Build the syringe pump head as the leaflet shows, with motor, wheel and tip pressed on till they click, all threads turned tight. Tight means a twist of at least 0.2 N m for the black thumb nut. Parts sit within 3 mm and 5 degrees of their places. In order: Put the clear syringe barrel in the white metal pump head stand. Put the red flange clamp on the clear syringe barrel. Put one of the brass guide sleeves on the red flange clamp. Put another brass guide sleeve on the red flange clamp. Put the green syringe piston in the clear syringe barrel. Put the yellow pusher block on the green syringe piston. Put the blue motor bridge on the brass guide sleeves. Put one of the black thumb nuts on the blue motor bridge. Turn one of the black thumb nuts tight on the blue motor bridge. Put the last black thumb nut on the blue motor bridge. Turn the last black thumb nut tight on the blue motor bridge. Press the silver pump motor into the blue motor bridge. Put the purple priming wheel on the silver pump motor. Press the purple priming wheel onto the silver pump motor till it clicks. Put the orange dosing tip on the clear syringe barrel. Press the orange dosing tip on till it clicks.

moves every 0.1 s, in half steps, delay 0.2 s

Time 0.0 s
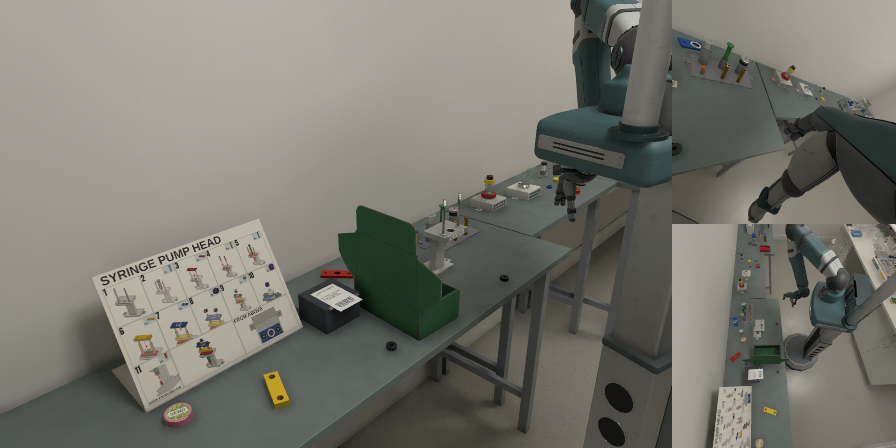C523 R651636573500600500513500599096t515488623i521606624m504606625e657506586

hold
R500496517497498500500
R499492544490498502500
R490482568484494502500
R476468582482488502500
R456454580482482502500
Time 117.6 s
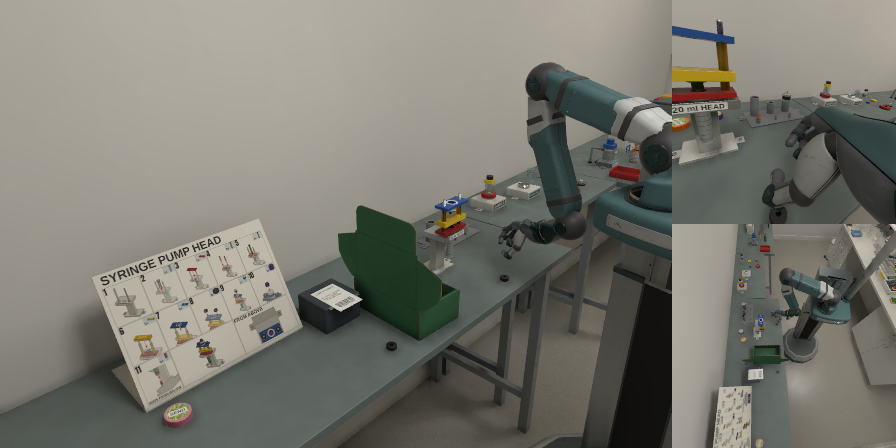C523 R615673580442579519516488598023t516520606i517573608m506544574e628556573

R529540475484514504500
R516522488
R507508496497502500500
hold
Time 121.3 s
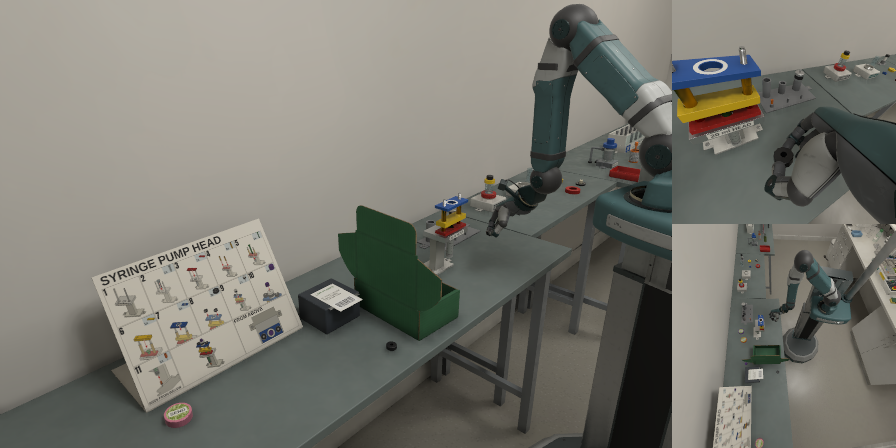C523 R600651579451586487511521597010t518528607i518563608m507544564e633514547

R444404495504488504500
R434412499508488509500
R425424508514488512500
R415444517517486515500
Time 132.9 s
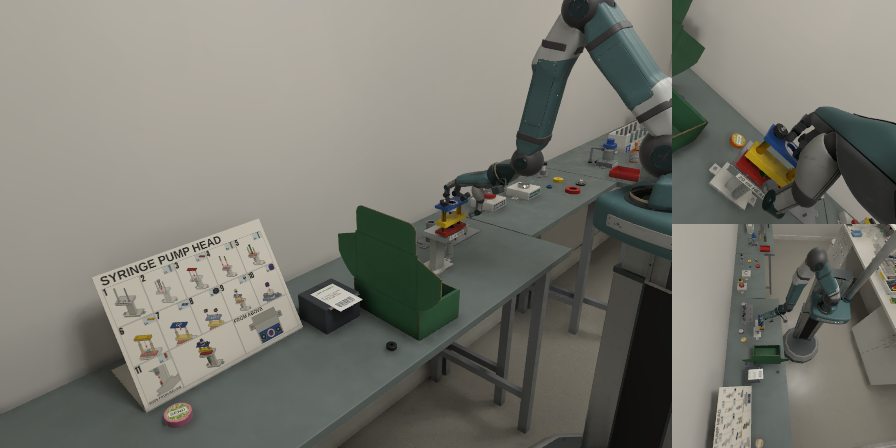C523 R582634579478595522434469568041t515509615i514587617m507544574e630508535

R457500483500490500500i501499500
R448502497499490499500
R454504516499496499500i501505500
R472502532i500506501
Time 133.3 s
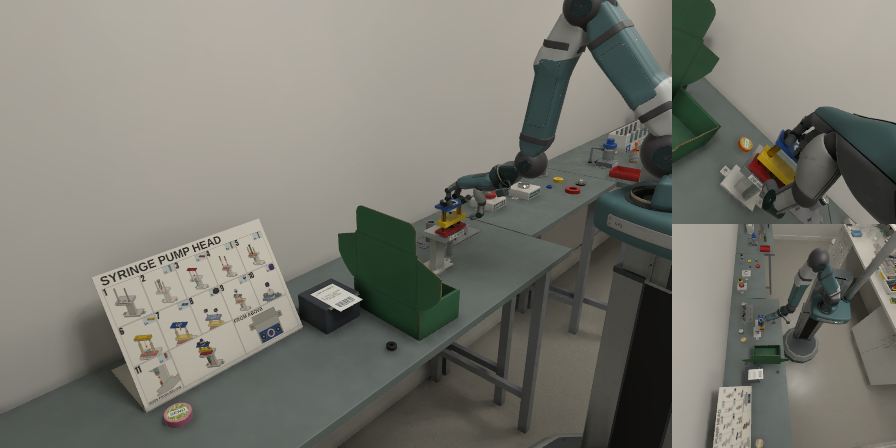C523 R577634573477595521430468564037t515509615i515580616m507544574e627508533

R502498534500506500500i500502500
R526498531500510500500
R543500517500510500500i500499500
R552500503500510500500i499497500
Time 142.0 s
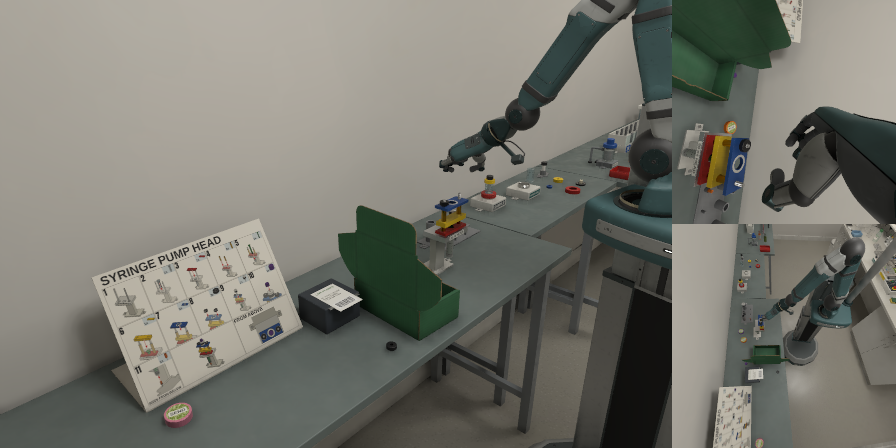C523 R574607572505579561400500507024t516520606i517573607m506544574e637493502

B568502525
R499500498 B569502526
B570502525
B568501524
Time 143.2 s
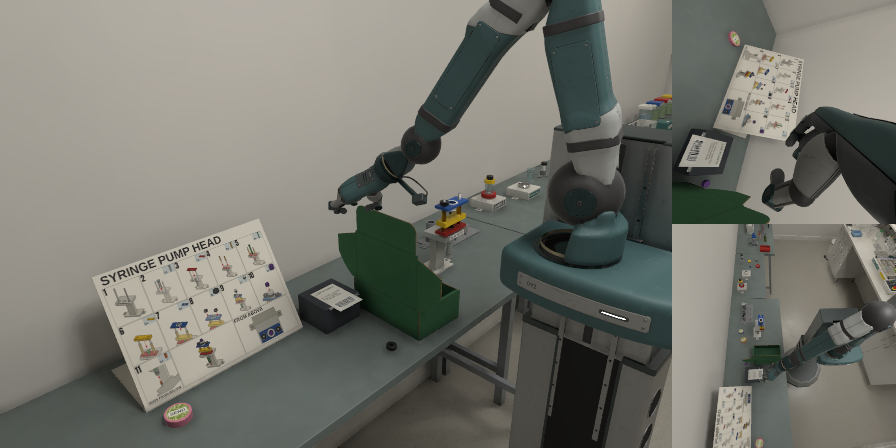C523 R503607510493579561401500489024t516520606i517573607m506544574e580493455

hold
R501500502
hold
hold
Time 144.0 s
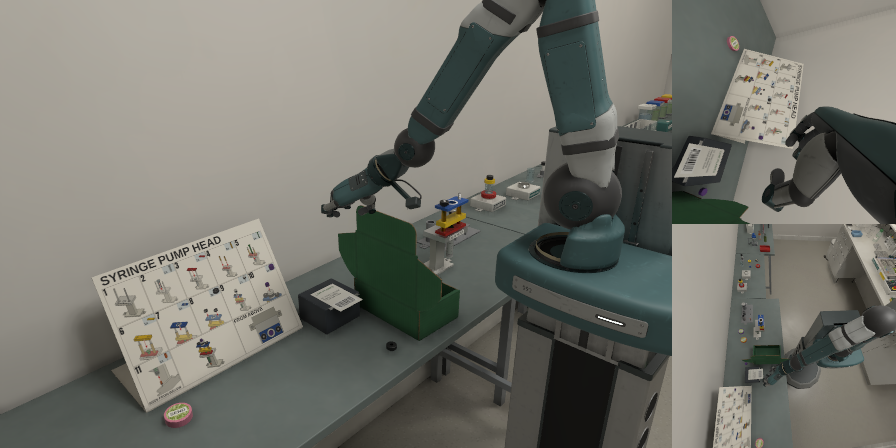C523 R502610510494579561401501489024t516520606i517573607m506544574e574495458

R508608498499500498500
R516610491500500500500
R521608488
R526608485501500502500
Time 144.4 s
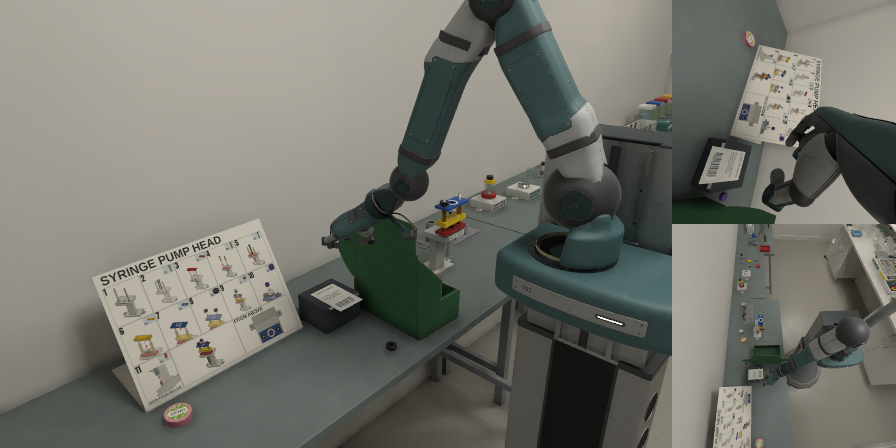C523 R502632510496581559401503490024t516520606i517573607m506544574e556505470

R533604481
R539600475501500502500
R545596469501500502500
R550594466502500503500
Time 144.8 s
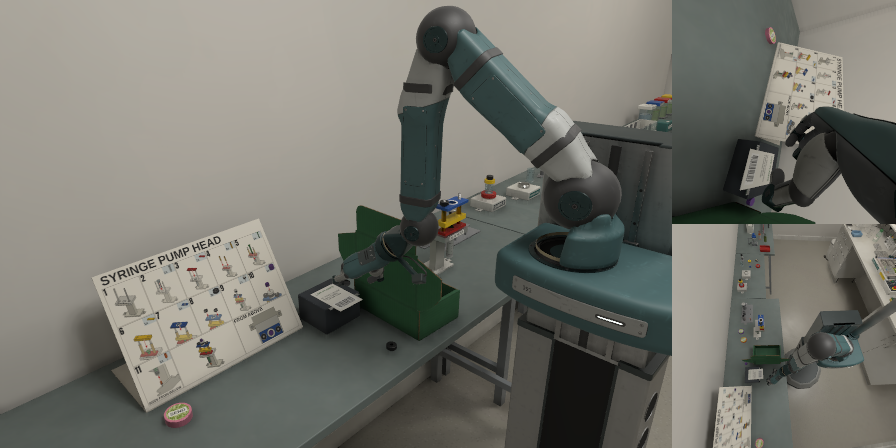C523 R508654507496580560401502490024t516520606i517573607m506544574e539523481

R553590464
R552580465
R543566470501498502500
R533548476
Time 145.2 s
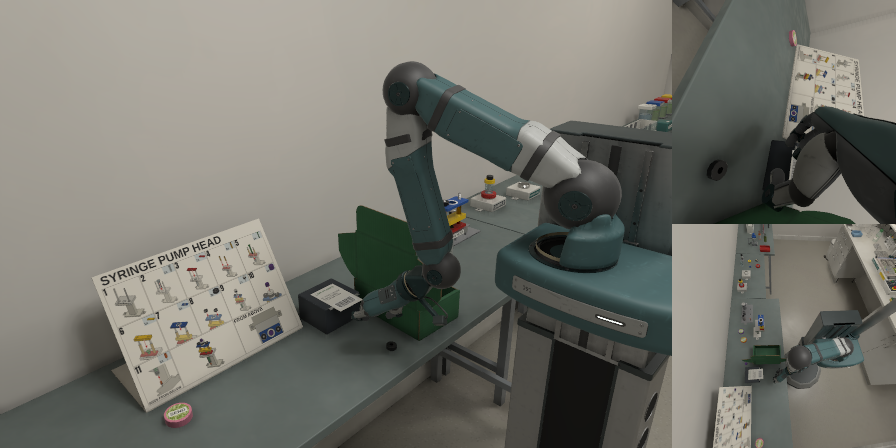C523 R519673500495579561400501490024t516520606i517573607m506544574e528547489

R518526487501500502500
hold
R500500500500500500500
hold
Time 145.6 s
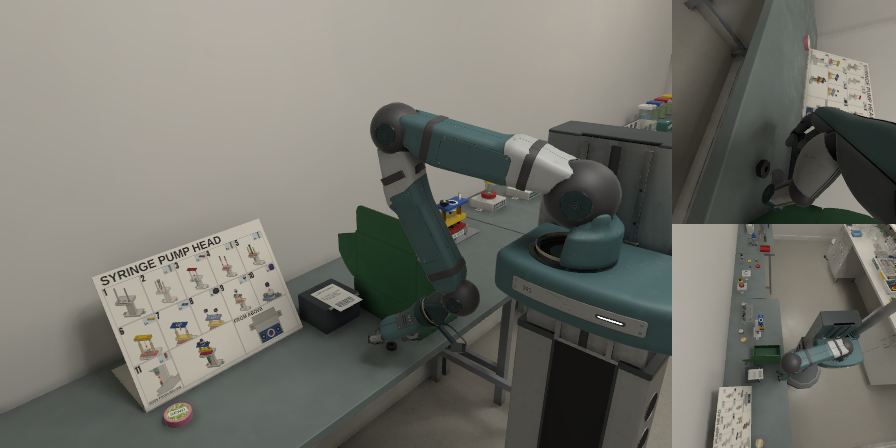C523 R524682496494579561401500490024t516520606i517573607m506544574e526557490

R501502502
R500512512500502500500
R499524522500506500500
R498532529500508500500
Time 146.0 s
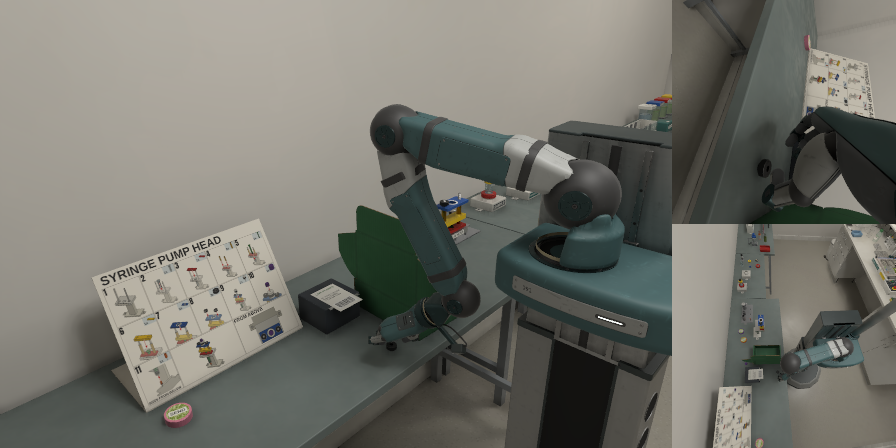C523 R524683497494579561400500491024t516520606i517573607m506544574e526558491

R499534531500508500500
R499530526500506500500
R498524520500504500500
R500514512
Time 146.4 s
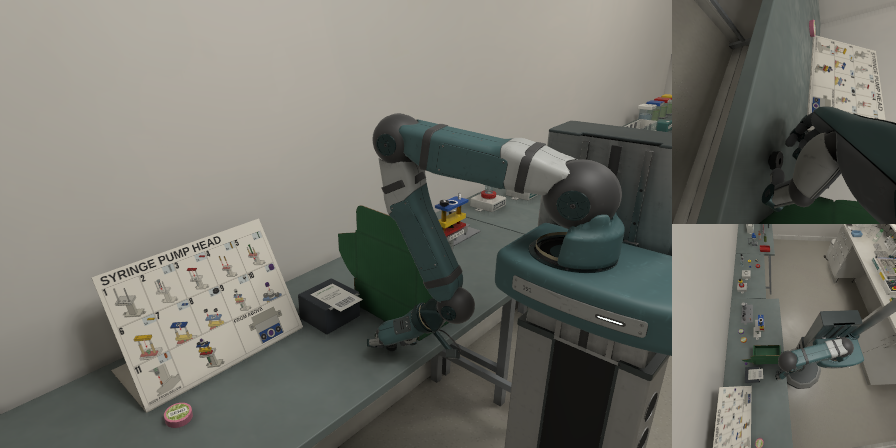C523 R524689503497579562400500496024t516520606i517573607m506544574e527564495

R500504504500502500500
hold
hold
Rt501504500i501495500
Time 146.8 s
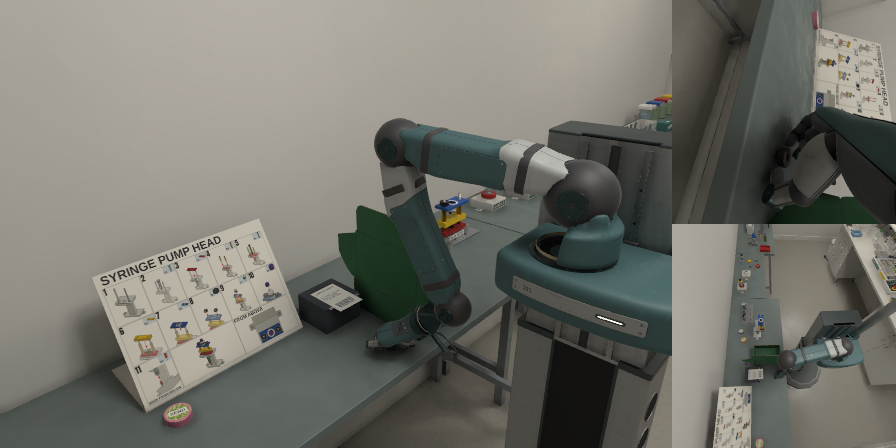C523 R524691504498579562400500497024t516520606i517573607m506544574e528565496

hold
Ri500495500
Rt500503500i500495500
Ri500495500
Rt500503500i500495500
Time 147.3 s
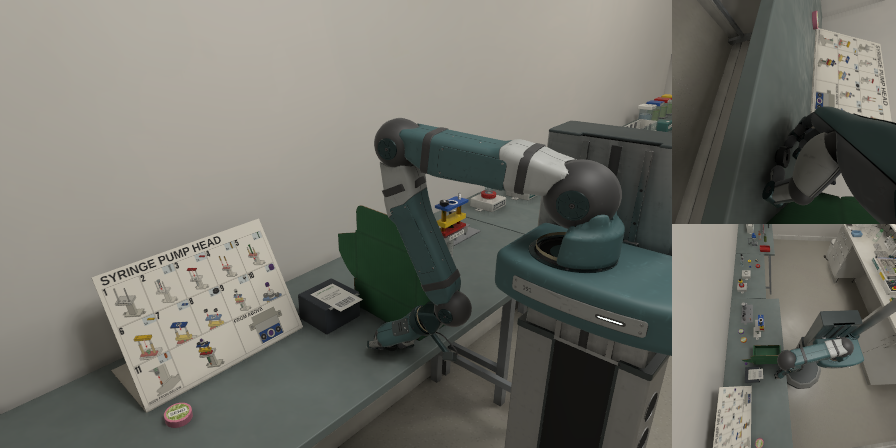C523 R524691504498579562400500497017t517524606i517568607m506544574e528565496

Rt501503500i501495500
Rt501504500i501495500
Rt500500499i500499499
Rt500502499i500498498m500500497
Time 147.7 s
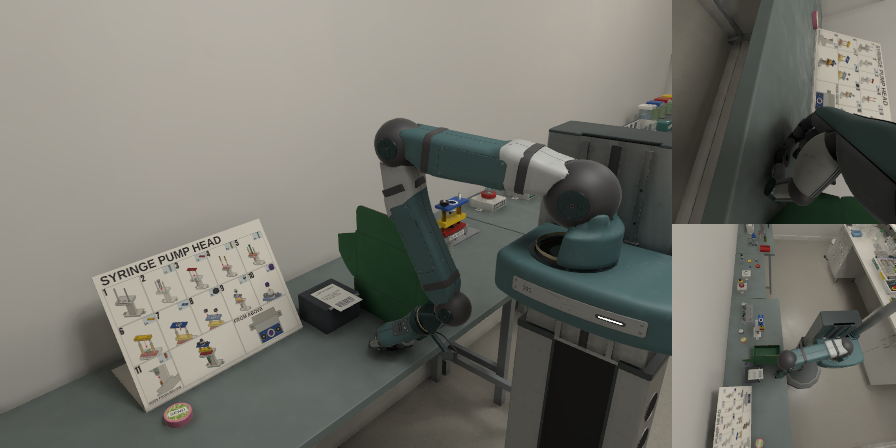C523 R524691504498579562400500497012t517527606i518563608m506544574e528565496

R500488500t500503499i501497498
R498464501t500504499i501496498m500500497
R490436506499500498500i501495499m500500497
R477412511498498497500m500500497
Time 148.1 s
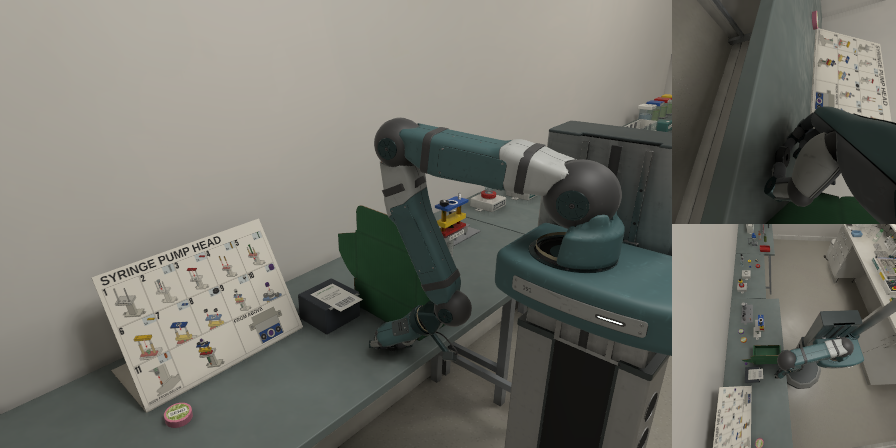C523 R524689504498579562400500497010t518528606i518563607m506544572e528561496

R464398518498498497500m500500497
R459394521498498497500m500500497
R456394523
R454396524499498498500i501494497m500500497
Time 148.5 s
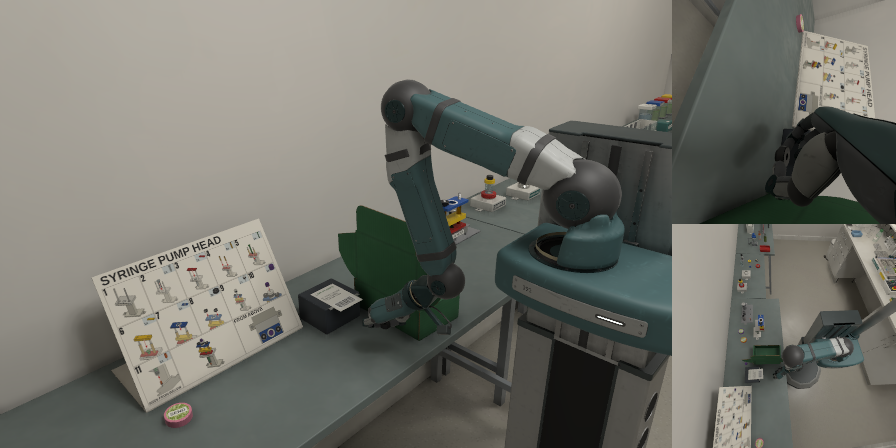C523 R519671507499580560400502496010t518529606i518563608m506544568e535536489

R455396522
R455396519500498500500m500500497
R457396518501498502500
R457394518501498502500
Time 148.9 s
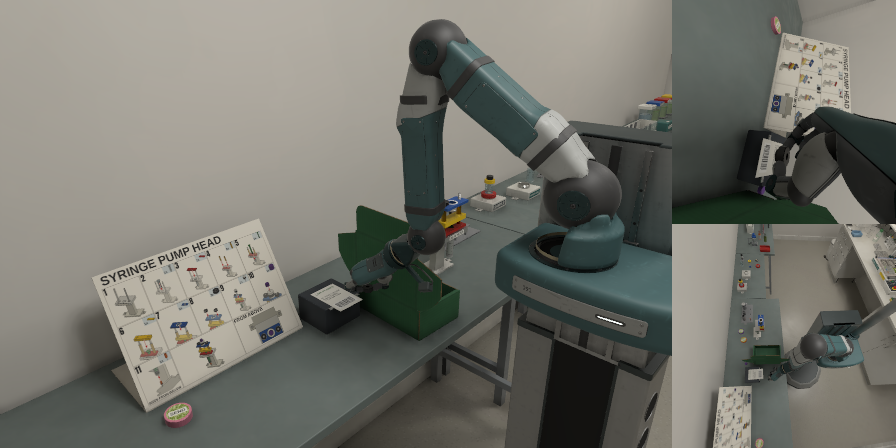C523 R509649511499580560400503494010t518529606i518563608m506544565e548514478

R459394517501498502500m500501499
R459394517501496502500
R461396516
R461398516502498503500
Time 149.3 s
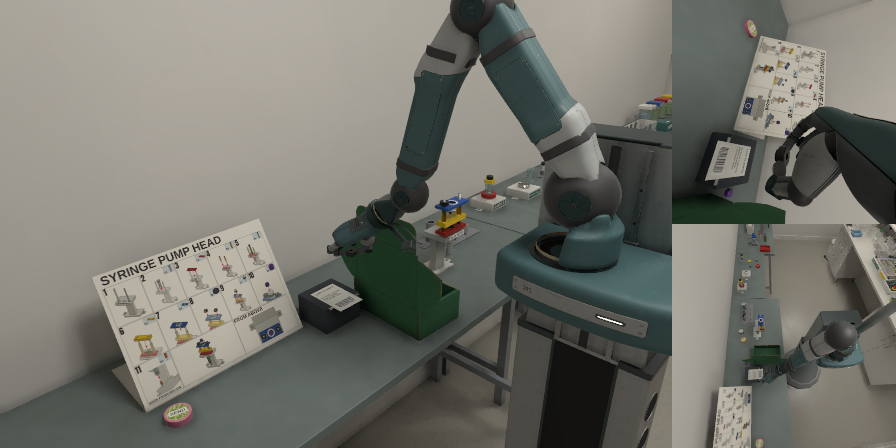C523 R500627515497580560400501492010t518529606i518563608m506544563e562501467

R466408513502498503500
R473428509
R482454506
R492478502
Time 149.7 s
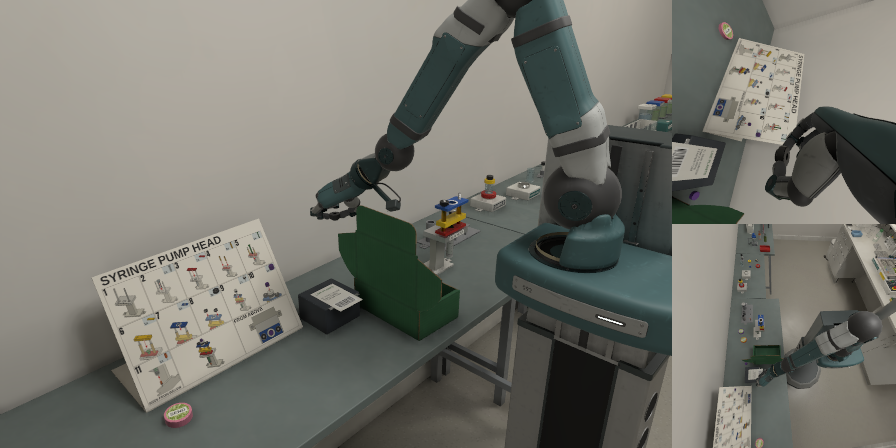C523 R493607518494579561400500491010t518529606i518563608m506545562e572496459

R498496501
hold
hold
R500500500
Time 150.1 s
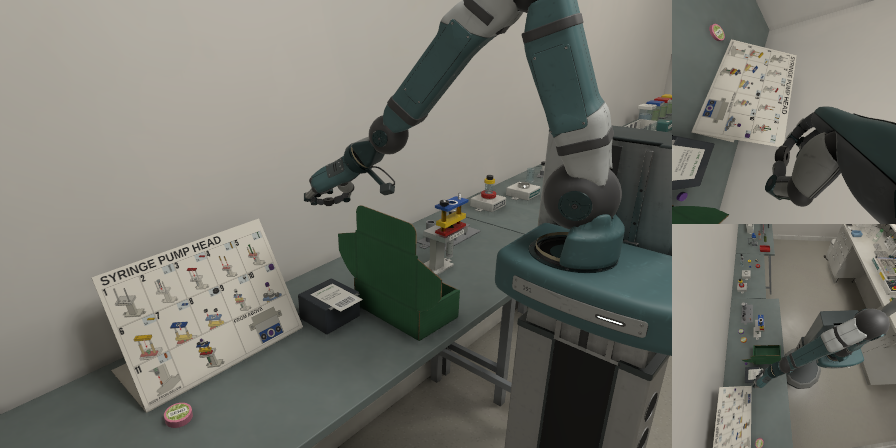C523 R491603518494579561400500490010t518529606i518563608m506545562e574495459

B499500499
B492500497
B479500494
R503500501500498500500 B463500489
R505498504 B451501485
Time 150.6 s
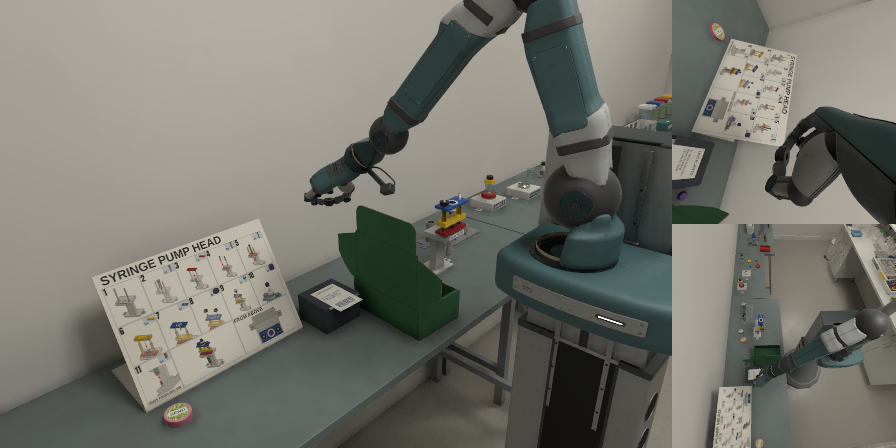C523 R492603520494579561400500491010t518529606i518563608m506545562e576495461

B443501483
B440501483
B442501485
B449501486
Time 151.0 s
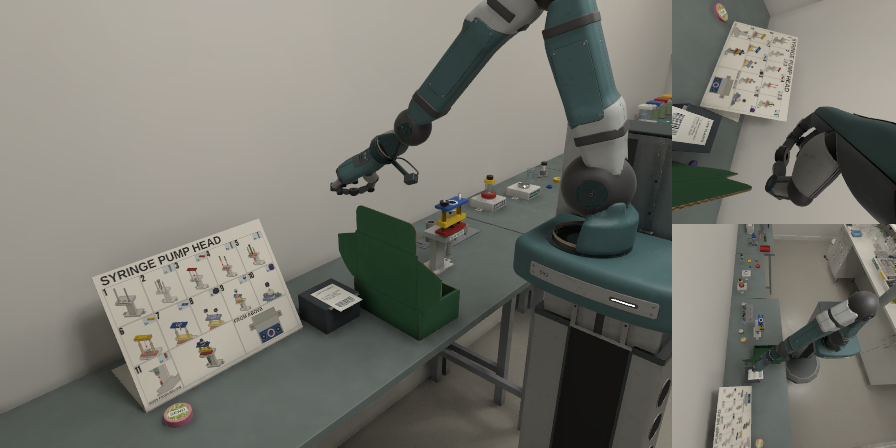C523 R511603538497579561400500494010t518529606i518563608m506545562e594495477

B460501489
B474500493
B488500497
B490500495
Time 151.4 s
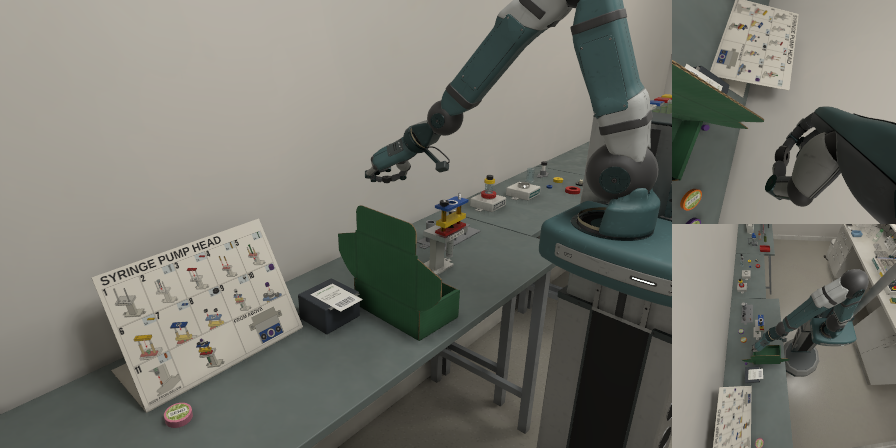C523 R530602555499579561400500498010t518529606i518563608m506545562e608495489

B479500487
B462501478
R511498509 B449502470
B442502466
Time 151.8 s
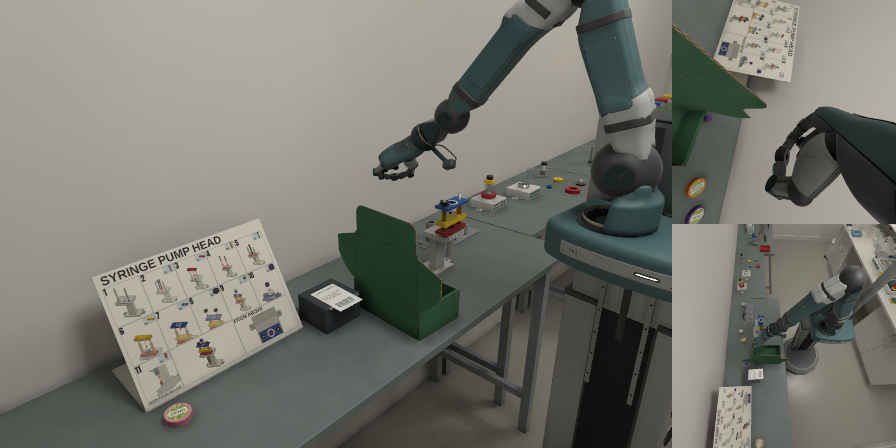C523 R536603561501579562400501501010t518529606i518563608m506545562e615495495

R499500498500500500500 B440502466
B442502467
B449502470
B460501477
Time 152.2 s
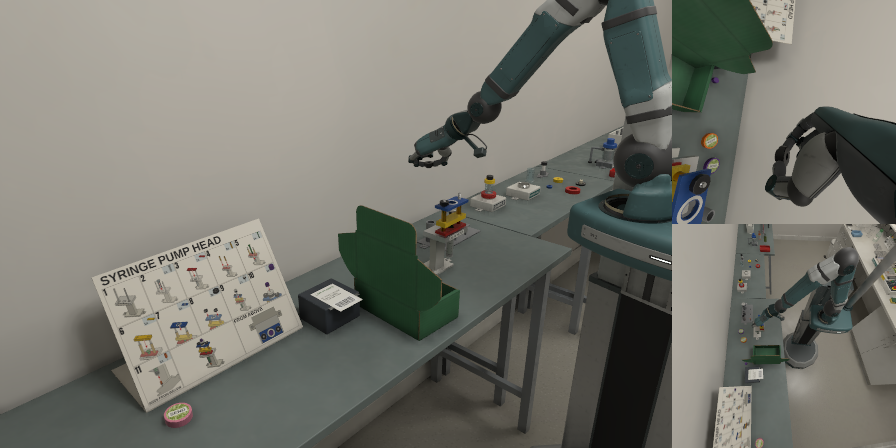C523 R565603585507579561401500511010t518529606i518563608m506545562e636495512

B474501486
R494500494
hold
hold
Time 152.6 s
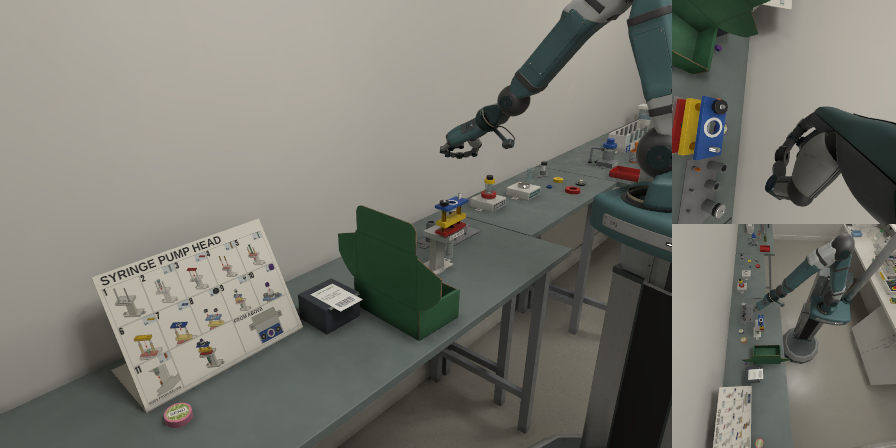C523 R585603598510579560401500517010t518529606i518563608m506545562e648495519

hold
hold
hold
hold
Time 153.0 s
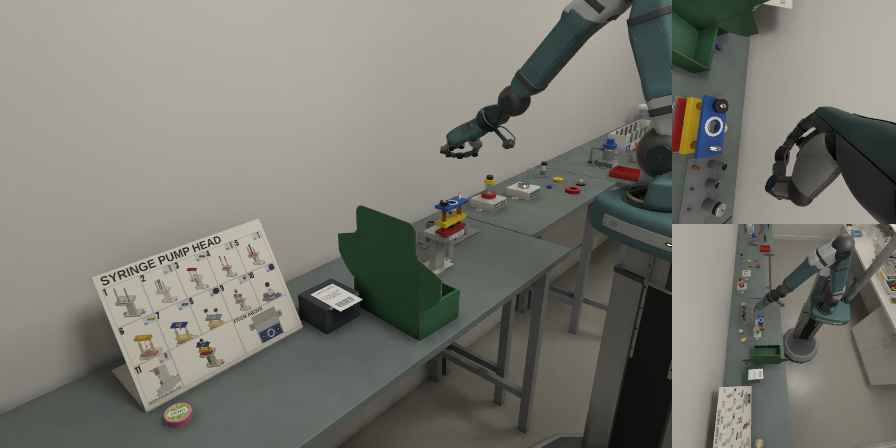C523 R584603598510579561401500517010t518529606i518563608m506545562e647495518

hold
hold
R500522500
R501546499503498500500
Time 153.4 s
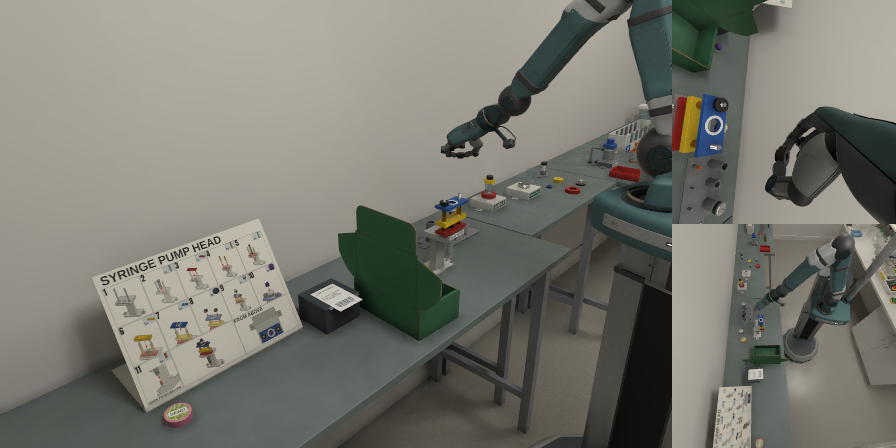C523 R584603598510579561401500517010t518529606i518563608m506545562e647495518

R500562500
R501566501503498500500
R503566500503498500500
R501564499503498500500t499501500i501494497
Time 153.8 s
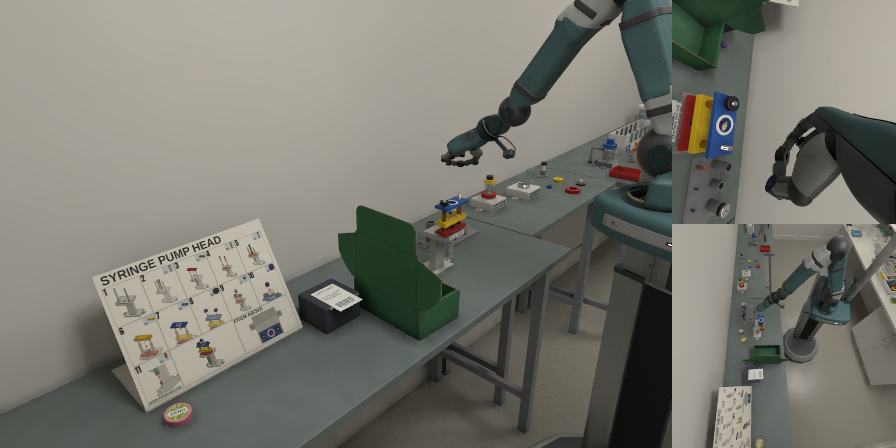C523 R584612598510578562401500516010t518529606i518563608m506545562e641499525

R501554499503498500500
R501544499
R501526499
hold
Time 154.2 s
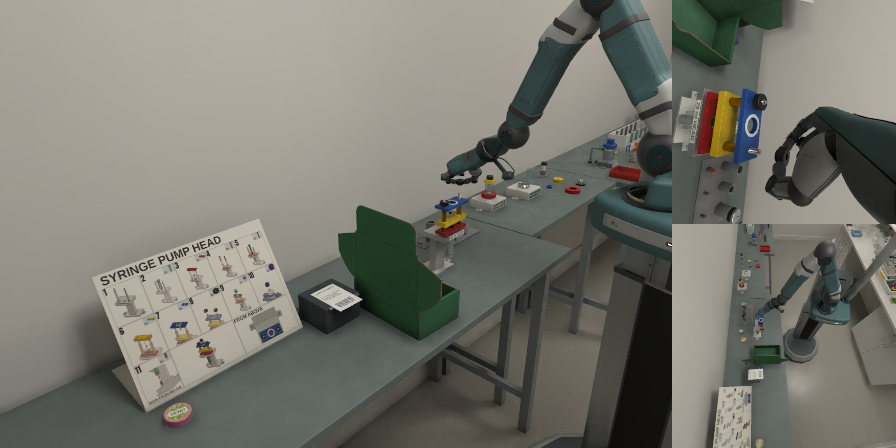C523 R584624598510577563401500515010t517529607i518563608m506545562e635504533

hold
hold
hold
R497500500501498499500
R496502499
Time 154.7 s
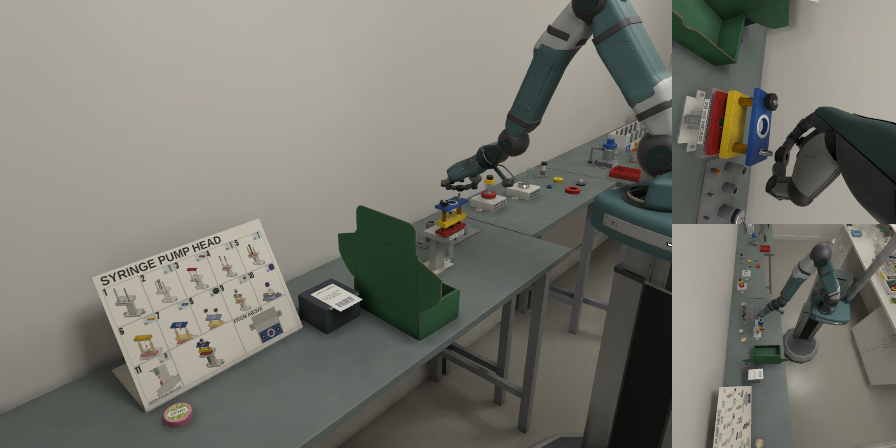C523 R584627598509577563401500515010t517529607i518563608m506545562e634505534

R496504499
R499506499
R500510500
R500510500
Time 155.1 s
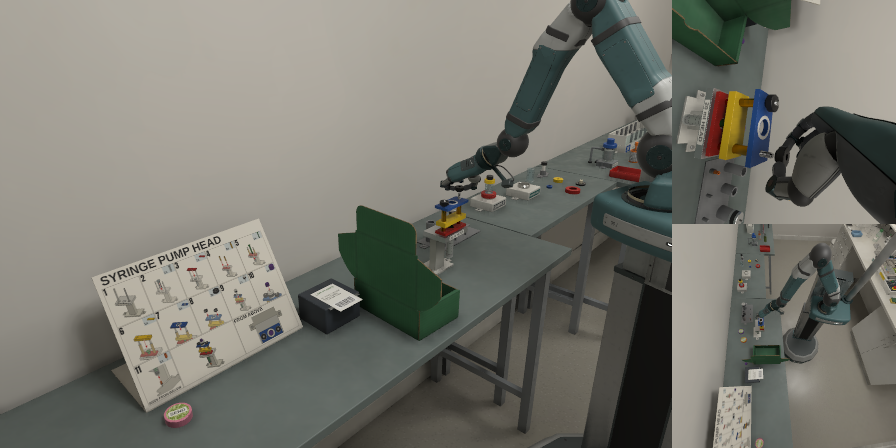C523 R584627598509576564401500514010t517529607i518563608m506545562e633505534

R500510500
R500510500
hold
hold
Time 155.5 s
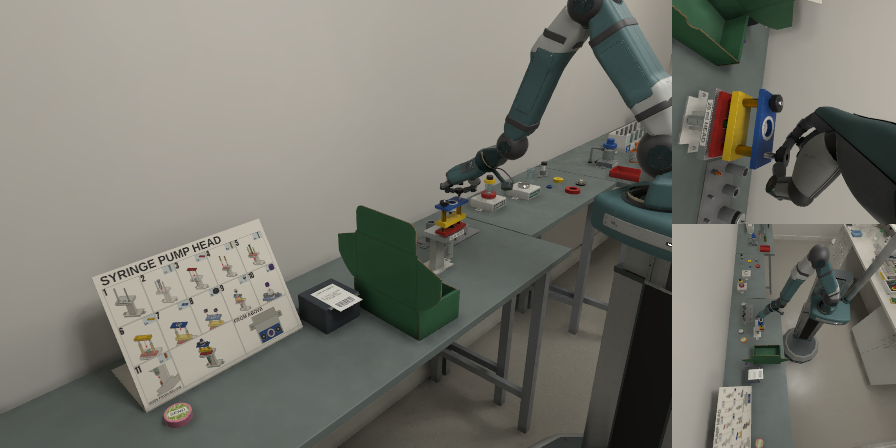C523 R584629598509576564401500514010t516529607i518563608m506545562e632506536

hold
hold
R500508500
R500514500
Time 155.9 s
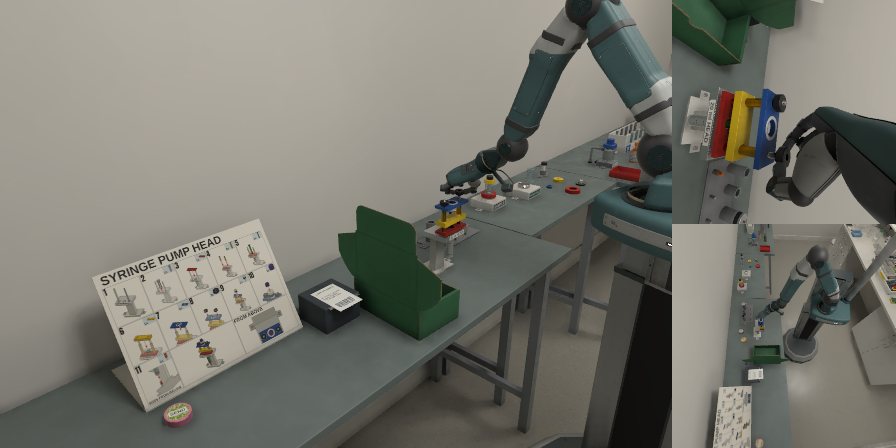C523 R584630598509576564401501514010t517528607i518563608m506545562e632507536

R500512500
Rt501502498
hold
hold
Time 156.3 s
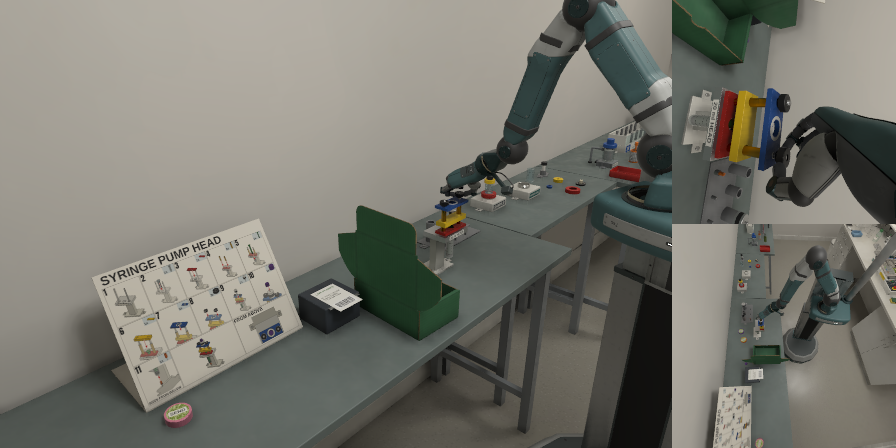C523 R584632598509576564401500514011t516528608i518563608m506545562e631508537

R499498499t500501499i500497498
R499496499t500500501i500500501
R500490500t500498500i500502500
R500486500t500496501i500505500
R501490501496506504500t499491499i499512499m500499503
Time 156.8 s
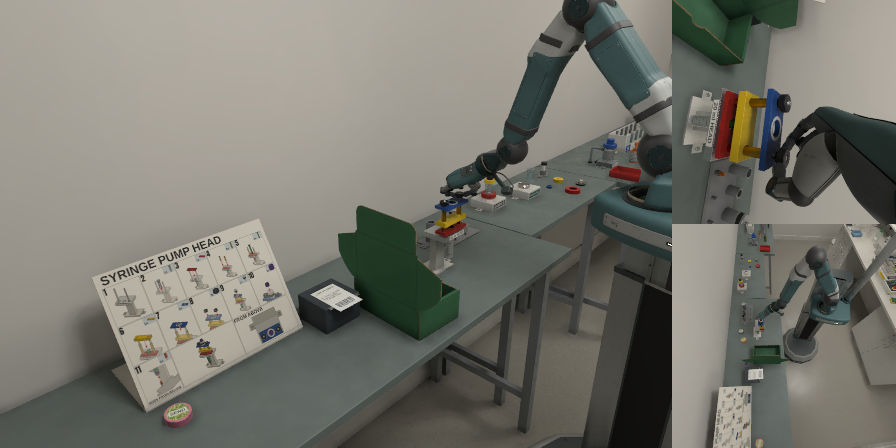C523 R584631597509576564401500514012t517527608i518563609m506545562e631507537

R503498500489514511500t498483506i498519508m500499507
R506502500485520519500t497485507i498515508m500499508
R507502499485524521500t498491506i498509506m500500506
R507502499485526524500t500498503m500500505
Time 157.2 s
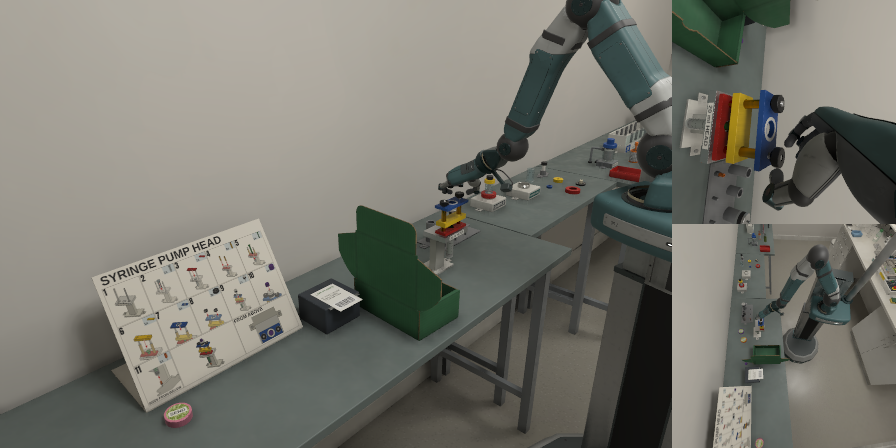C523 R584630597509580559402496520032t515514612i516579613m506543567e632507536

R507504499483526526500t501500501
R508504500482526524500
R508504500483526523500m500500501
R507504499485524524500
